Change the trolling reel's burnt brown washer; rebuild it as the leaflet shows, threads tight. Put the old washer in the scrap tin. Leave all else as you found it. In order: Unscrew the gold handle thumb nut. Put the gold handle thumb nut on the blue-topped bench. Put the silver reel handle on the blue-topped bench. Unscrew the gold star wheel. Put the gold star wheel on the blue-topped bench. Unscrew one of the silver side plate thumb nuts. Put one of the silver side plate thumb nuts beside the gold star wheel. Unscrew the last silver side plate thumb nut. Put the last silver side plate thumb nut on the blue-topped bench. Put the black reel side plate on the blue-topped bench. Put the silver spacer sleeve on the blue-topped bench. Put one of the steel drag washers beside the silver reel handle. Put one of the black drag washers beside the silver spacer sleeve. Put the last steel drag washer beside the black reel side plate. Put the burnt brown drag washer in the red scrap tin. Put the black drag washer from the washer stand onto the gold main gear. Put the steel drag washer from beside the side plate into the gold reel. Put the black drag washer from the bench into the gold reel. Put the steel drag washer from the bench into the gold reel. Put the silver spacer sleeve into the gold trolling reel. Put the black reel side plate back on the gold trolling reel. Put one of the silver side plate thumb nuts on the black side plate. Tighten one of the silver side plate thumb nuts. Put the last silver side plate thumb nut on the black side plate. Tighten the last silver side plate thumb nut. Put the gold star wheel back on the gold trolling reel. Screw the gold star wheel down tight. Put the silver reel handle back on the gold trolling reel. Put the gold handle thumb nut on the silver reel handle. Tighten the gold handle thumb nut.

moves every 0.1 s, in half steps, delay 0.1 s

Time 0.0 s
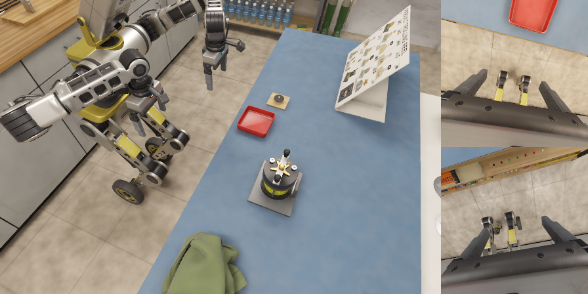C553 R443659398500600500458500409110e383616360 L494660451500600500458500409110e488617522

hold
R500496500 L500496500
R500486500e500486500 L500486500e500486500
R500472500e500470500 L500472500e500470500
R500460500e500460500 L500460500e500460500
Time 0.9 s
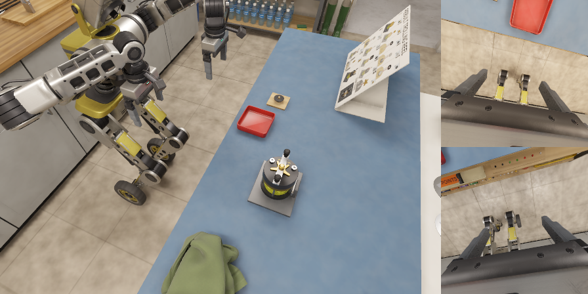C553 R443646398500600500458500409110e383605360 L494647451500600500458500409110e488606522

R500462500e500462500 L500464500e500460500
R500460500e500462500 L500460500e500462500
R500462500e500462500 L500460500e500462500
R500464500e500462500 L500464500e500462500
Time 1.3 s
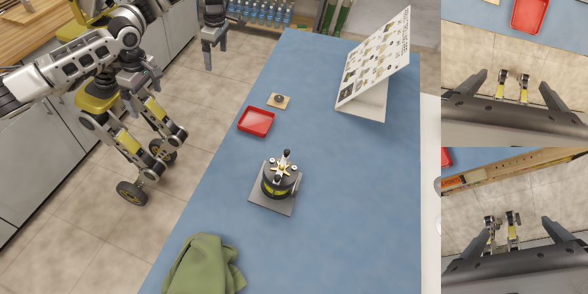C553 R443637397500600500458500409110e383596360 L494638451500600500458500409110e488597522

R500464500e500462500 L500464500e500462500
R500464500e500462500 L500464500e500462500
R500462500e500462500 L500462500e500462500
R500466500e500464498 L500466500e502464500
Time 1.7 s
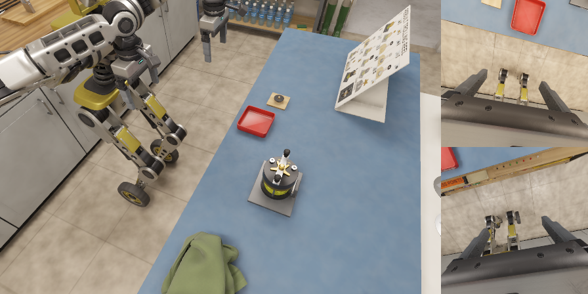C553 R443628398500600500459500409110e383585360 L494629451500600500458500409110e488587522

R500476500e500468498 L500478500e504470502
L500492500
hold
hold
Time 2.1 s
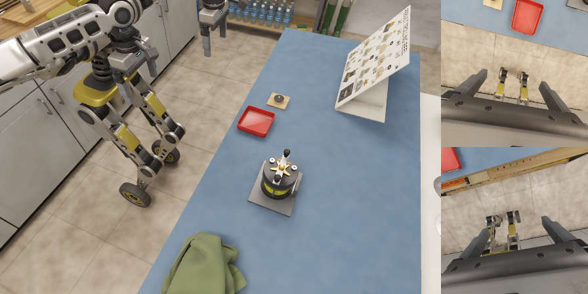C553 R443625398500600500458500409110e383581360 L494626451500600500458500409110e488583522

hold
hold
hold
B502500494
B507500484
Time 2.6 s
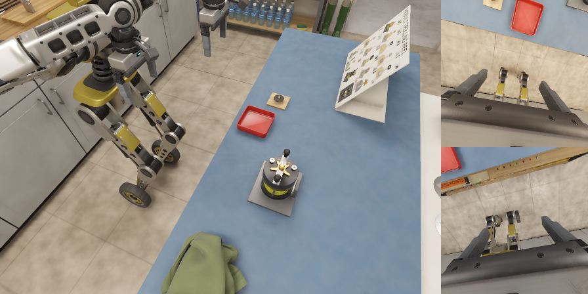C553 R443625397500600500458500409110e382581360 L494626451500600500458500409110e489583521

B511500472
B516499461
L500500498 B520499452
R498500498 L498500496 B523499444
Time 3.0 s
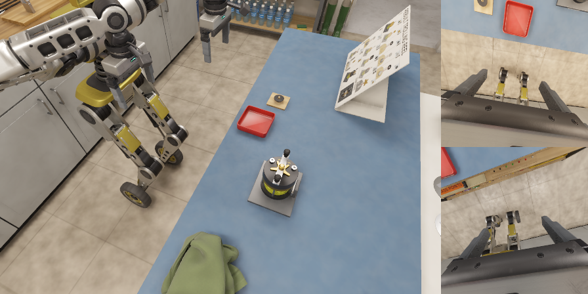C553 R440625391500600500451500413110e377581359 L496626440500600500451500413110e495583512

B525499436
B527498430
B529498427
L500500498 B530498425
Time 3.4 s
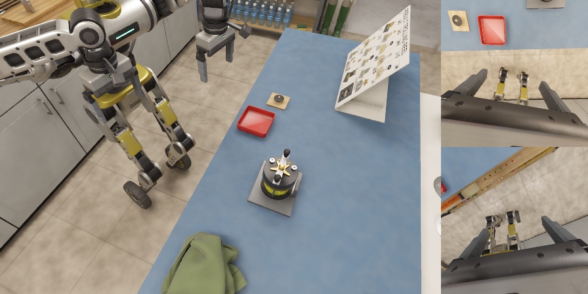C553 R431625377500600500435500424110e363582357 L495626414500600500435500424110e508583484

R500500500 B531498424
B530498425
B529498428
B526498433
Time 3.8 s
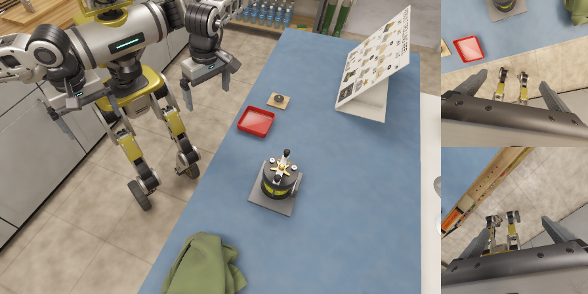C553 R417625362500600500419500441110e346582359 L488626384500600500419500441110e517583448

B524498440
B521499448
B517500456
L502500502 B513500466
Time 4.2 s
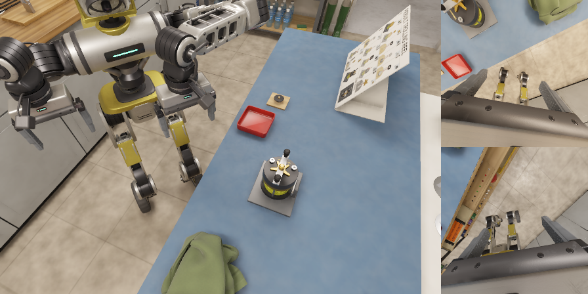C553 R403625353500600500410500457110e333582364 L477626361500600500409500457110e518583419

B509500478
R502500500 B505500489
L502498502
L502498502
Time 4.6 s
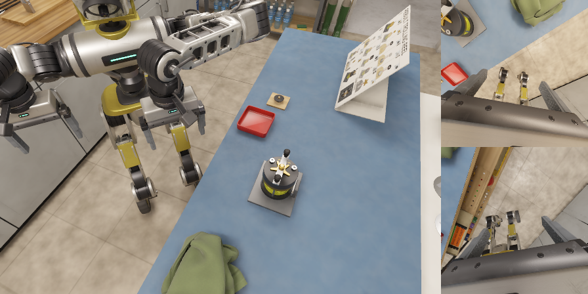C553 R398625350500600500407500464110e328582366 L472626352500600500407500465110e517583407

hold
hold
L502502500500502500460
L514504501500516500460
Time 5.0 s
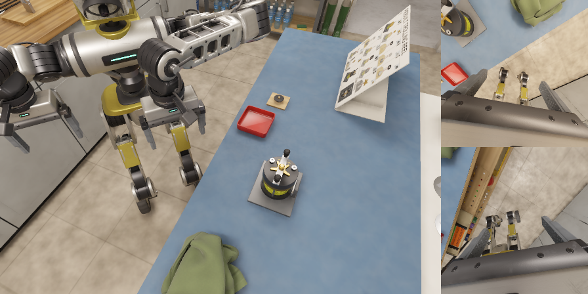C553 R398625351500600500407500464110e329581366 L472626353500600500407500464110e517583408

L528508501500532500460
L544516500500550500460
L556520499500566500460
L562520500500572500460e532524521
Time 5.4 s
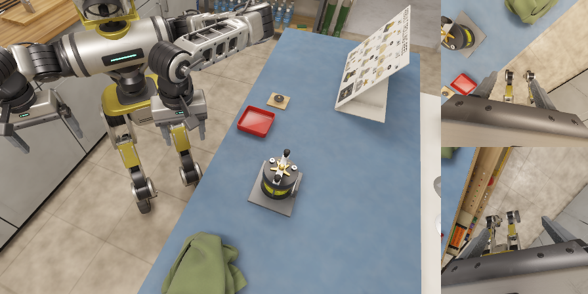C553 R398625351500600500407500464110e329581366 L478628353500600500401500488070e521586409

L564522502500574500460e532522523
L564522502500574500481
L564522502500576500500
L564522500500576498500
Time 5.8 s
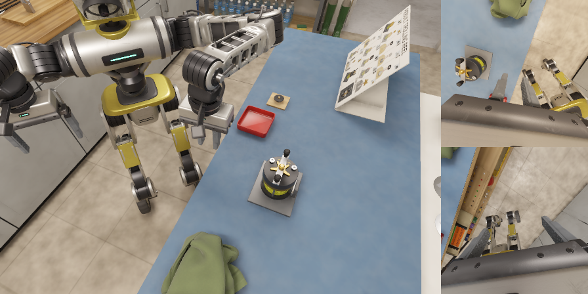C553 R398625351500600500407500464110e329581366 L492632353499600500409500542027e528592414

L564522500500574498500
L564522500500574500500e520516522
L564522502500576500500
L564520502500576500500
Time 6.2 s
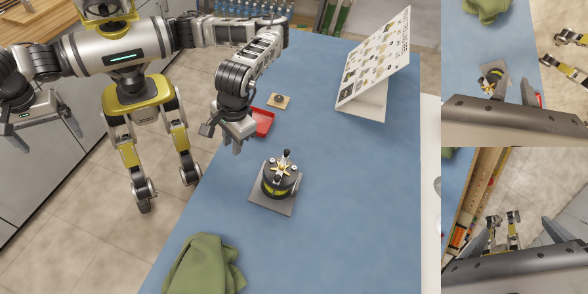C553 R398625351500600500407500464110e329581366 L508638353500600500454500589027e535598419

L564522500500574500500
L564522500498574500500
L564520502498576500500
L564520502500576500500e509510513
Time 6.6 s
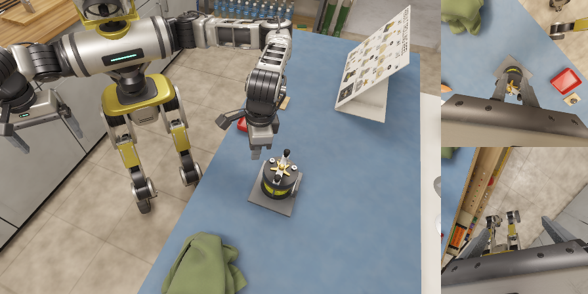C553 R398625351500600500407500464110e329581366 L521642353499600500502500600027e537602422

L562522500500576498500e505506507
L560522499500572498500e505508509
L558520501500566500500
L544514500498550500500
